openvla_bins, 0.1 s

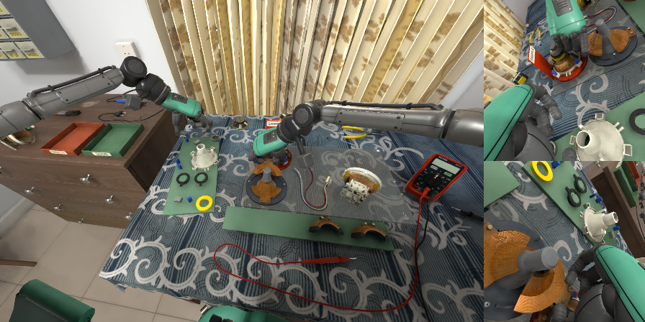R 82 3 569, 19 45 87, -98 4 19, 14, tips 18 26 108, 18 66 108, 6 45 63, -10 43 56, -22 42 51. L -145 -82 569, 7 68 73, -99 12 -2, 24, tips 17 -20 107, 17 -74 108, 6 -43 74, -10 -40 66, -21 -39 59. Base. Head 18 36. Camera 473, -6 -68 -73

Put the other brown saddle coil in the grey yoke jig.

128 128 128 128 128 128 0 128 128 128 128 128 128 128 128 128 128 128 128 128 128 128 128 128 128 128 128 128 64 128 128 128 128 128 128 128 128 128 128 128 128 128 128 128 128 128 128 128 128
